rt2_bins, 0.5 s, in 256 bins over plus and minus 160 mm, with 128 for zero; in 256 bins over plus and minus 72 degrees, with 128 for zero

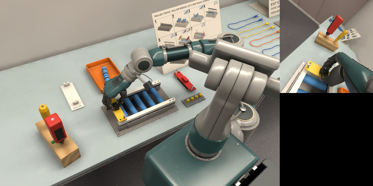R 453 -31 94, 2 2 -100, 22 97 2, 13, tips 15 30 124, 24 58 126, 6 59 125, -10 43 56, -22 42 51. Base. Camera -61 294 865, 50 -43 -75, -61 -79 6

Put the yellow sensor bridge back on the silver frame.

0 129 131 127 128 128 128 255 128 128 128 128 128 128 128 128 128 128 128 128 128 128 128 128 128 128
